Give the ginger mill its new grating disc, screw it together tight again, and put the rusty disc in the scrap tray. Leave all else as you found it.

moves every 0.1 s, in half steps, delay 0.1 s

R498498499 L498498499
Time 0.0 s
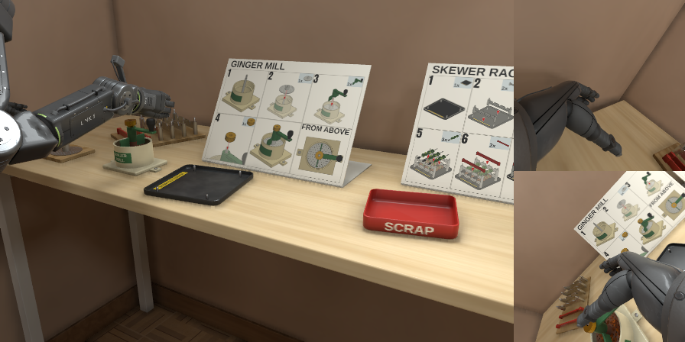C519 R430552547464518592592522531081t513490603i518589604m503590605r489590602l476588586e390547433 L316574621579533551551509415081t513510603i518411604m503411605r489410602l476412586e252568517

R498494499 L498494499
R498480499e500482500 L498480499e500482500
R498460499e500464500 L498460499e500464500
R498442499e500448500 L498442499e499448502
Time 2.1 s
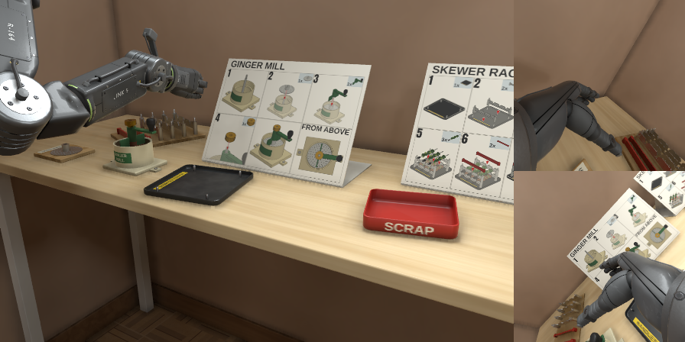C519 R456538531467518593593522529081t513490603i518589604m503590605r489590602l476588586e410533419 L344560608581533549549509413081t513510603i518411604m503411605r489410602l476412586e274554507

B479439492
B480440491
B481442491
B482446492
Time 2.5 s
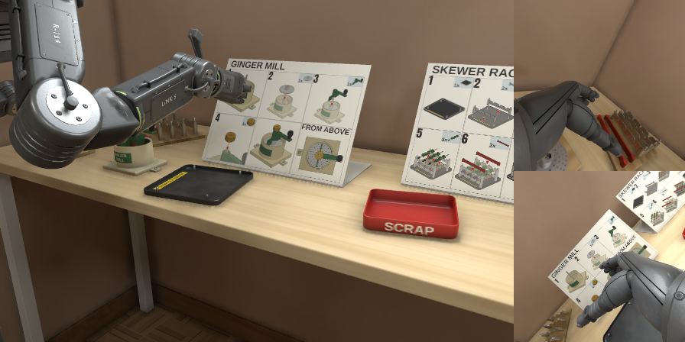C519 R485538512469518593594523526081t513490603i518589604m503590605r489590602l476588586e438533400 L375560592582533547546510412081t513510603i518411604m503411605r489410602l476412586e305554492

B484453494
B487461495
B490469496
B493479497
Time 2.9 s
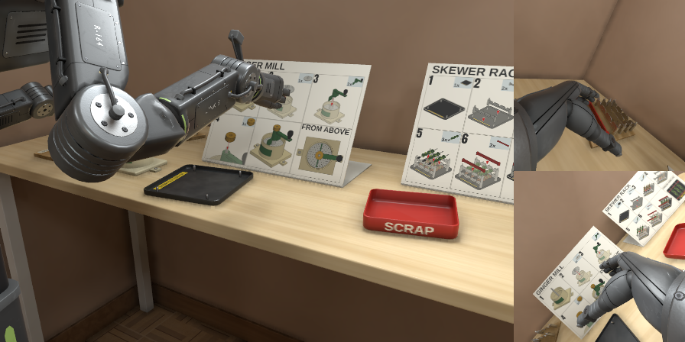C519 R500538501471518594594523525081t513490603i518589604m503590605r489590602l476588586e450533392 L391560583582533546545510411081t513510603i518411604m503411605r489410602l476412586e318554485

B497490498
hold
hold
hold
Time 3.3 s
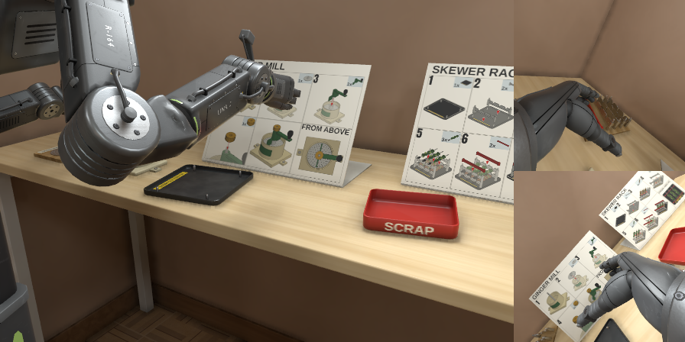C519 R503538499471518594594522524081t513490603i518589604m503590605r489590602l476588586e454533388 L395560582583533545545509411081t513510603i518411604m503411605r489410602l476412586e323554482

hold
hold
hold
hold
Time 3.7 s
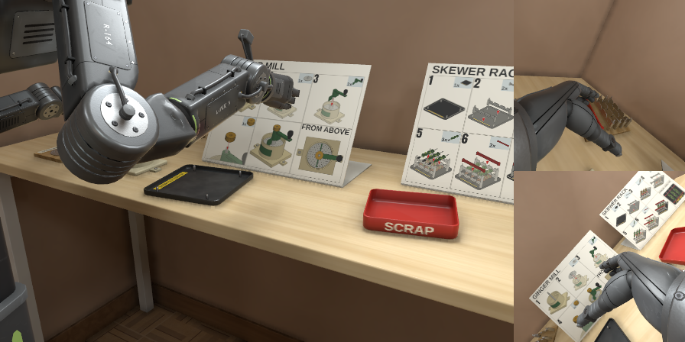C519 R503538499471518594594523525081t513490603i518589604m503590605r489590602l476588586e455533388 L395560581583533545545510411081t513510603i518411604m503411605r489410602l476412586e323554482

hold
hold
hold
Li501500500r500511501l500503502
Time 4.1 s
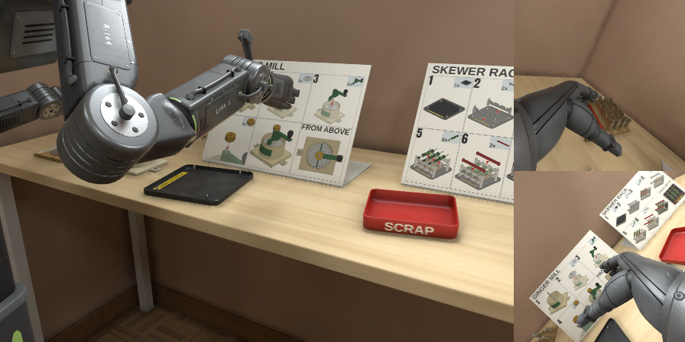C519 R503538499471518594594522524081t513490603i518589604m503590605r489590602l476588586e455533388 L395560581583533545545509411081t513510603i518411604m503411605r489410602l476412586e323554482

Lm501500500r500539494l501520506
Li502500500m502500500r501552474l505547495
Lr502542458l506552471
Lr502520460l504534461
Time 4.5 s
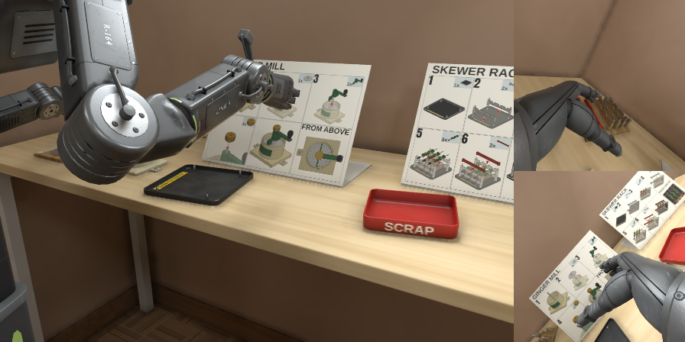C519 R503538499471518594594522524081t513490603i518589604m503590605r489590602l476588586e455533388 L395560581583533545545509411081t513510603i519411604m505411605r490456588l479446589e323554482

Lr501504477l501509470
Ll500500488
Lr500500498
Lr500500499l501500498
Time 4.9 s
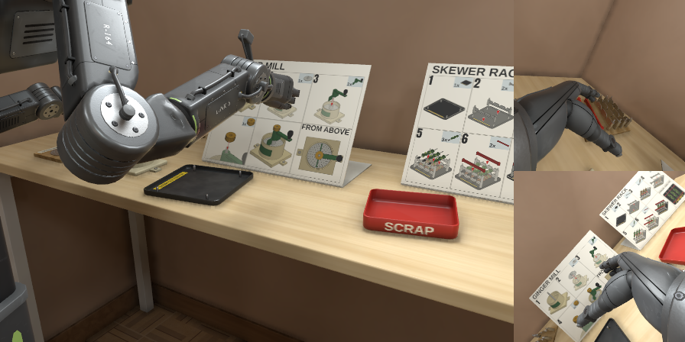C519 R503538499471518594594522524081t513490603i518589604m503590605r489590602l476588586e455533388 L395560581583533545545509411081t513511603i520411604m505411605r492466556l482468553e323554482

Ri501500500r500489501l500497502 Ll500499498
Rm501500500r500467495l501480506
Ri502500500m502500500r501448474l505453495 Ll500500499
Rr502456458l506448471
Rr502477459l504466461
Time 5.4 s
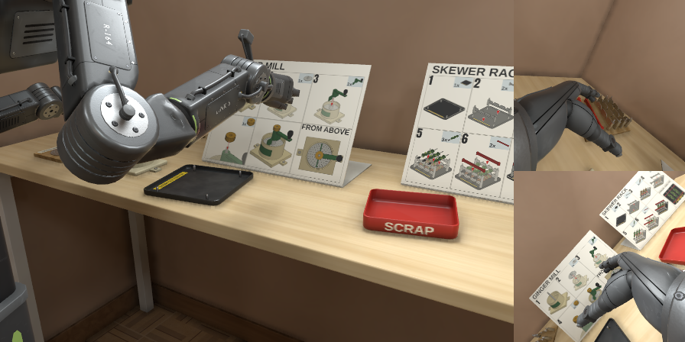C519 R503538499471518594594522524081t513490603i519589604m504590605r490557597l478566592e455533388 L395560581583533545545509411081t513511603i520411604m505411605r492466556l482467551e323554482

Rr500495477l501491470
Rr500500492l500500488
Rt500501500i500497501m500499500r500500497l501501495 Lt500499500i500503501m500501500
R483500509499492492500t500506501i500491501m500493500 L490504513495504509500t500494501i500509501m500507500
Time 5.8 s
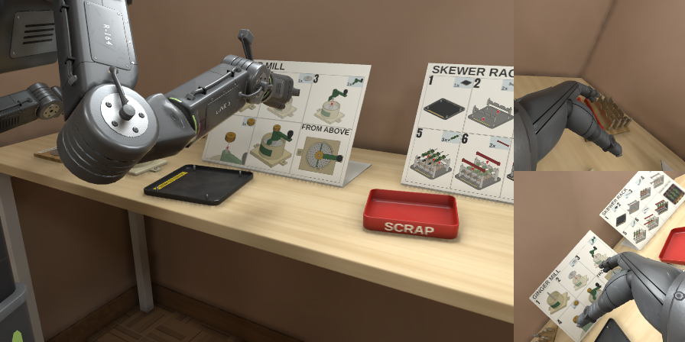C519 R503538499471518594594522524081t513489603i520589604m505590605r491534557l482533553e455533388 L395560581583533545545509411081t513511603i520411604m505411605r492466556l482467550e323554482

R462502524499484479500t500511501i500486501m500488500 L477512530490510520500t500489501i500514501m500512500
R444502537499474469500t500515501i500488500m500488500l500500499 L465516546486516532500t500485501i500512500m500512500
R433504544498470463500t500513500i500490500m500488500 L457516550482520537500t500487500i500510500m500512500
R431504548498468460500t500512500i500490500m500488500 L451510548481526538500t500488500i500511500m500512500
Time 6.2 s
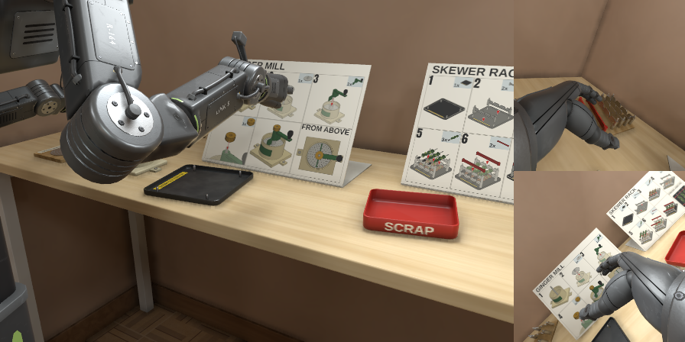C519 R499538501467521592594515531065t513500605i520576606m505579605r491534555l482533550e456533388 L393562585582541540540509409065t513500605i520424606m505421605r492466556l482467550e317551489

R429504546498468460500t500506500i500495500m500490500 L451504541482530537500t500488500i500511500m500512500
R429504546498468460500t500506500i500496500m500495500 L449494534482532534500t500494500i500504500m500507500
R429502546498466460500t500507500i500497500m500498500 L449484527484536531500t500496500i500504500m500505500
R429502546498466460500t500499500i500499500 L449472521486540527500t500501500i500501500m500501500
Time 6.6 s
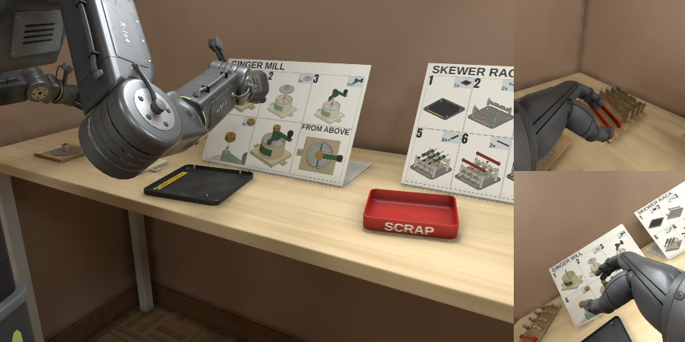C519 R486540510456532584587493548043t513511605i520567606m505567605r491534555l482533550e464533391 L385564592575562522523506403039t513486605i520435606m505435605r492466556l482467550e301533509

R429502546496466459500t500506499i500496499m500496499 L449464517489542524500t501486497i499509498m500507498r500500499l500500499
R429502546498466460500t500499500i500500499m500499500 L449452511490544520500t500498500i500501500m500502500r500501500
R427502545498468460500i500501500 L450442507493546515500t501487498i500507499m500507499r500500499
R427504545498468460500i500502500 L460446502495538509500t499505501i501497501m500498501r500500501l501500500
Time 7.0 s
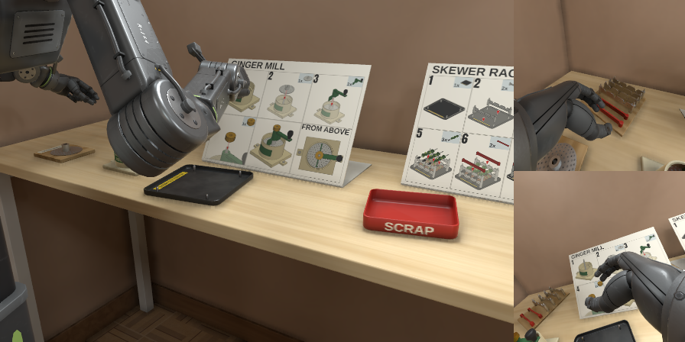C519 R475541517450543575574476563037t513515604i520565605m505565605r491534555l482533550e471534397 L377559594569572501500501400028t513480604i519440605m505439605r492466555l482467550e292515519

R429504546496468459500 L474462501
R429504546496466459500
R429504546496466459500
R429504546496466462500 Lt500501500
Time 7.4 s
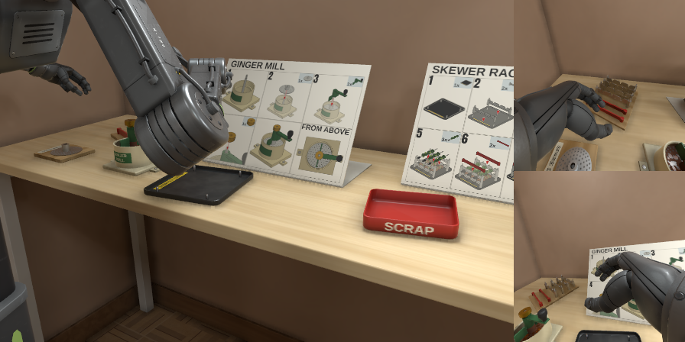C519 R463542525449556565555463575040t513513605i520566605m505566605r491534555l482533550e477537406 L373554594566574491487500401033t512483604i520438606m505438605r492466556l482467550e290509521

R429502546496468462500
R429502546498468460500
R427502545498468460500
R427502545498466460500
